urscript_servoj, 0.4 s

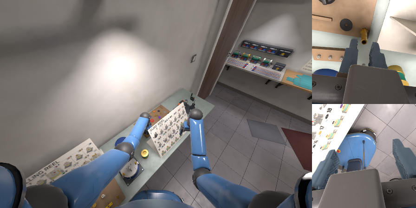R joints 1 14 101 0 -115 -1, 508 -224 233, 0 0 -100, 0 -100 0, 94. L joints -13 32 46 0 -78 -32, 594 95 87, 0 0 -100, -71 -70 0, 23. Torso joints 835. Base. Camera 111 2 962, 69 2 -73, 2 -100 0
servoj([0.0201, 0.2451, 1.7613, -0.0003, -2.0065, -0.0202]) # right
rq_move(0) # right
servoj([-0.2320, 0.5659, 0.7942, -0.0047, -1.3621, -0.5584]) # left
rq_move(192) # left
set_torso([0.835])
set_base([0.000, 0.000, 0.0000])

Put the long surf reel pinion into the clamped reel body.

servoj([-0.2314, 0.5716, 0.7704, -0.0038, -1.3422, -0.5569]) # left
set_base([0.000, 0.000, -0.0001])
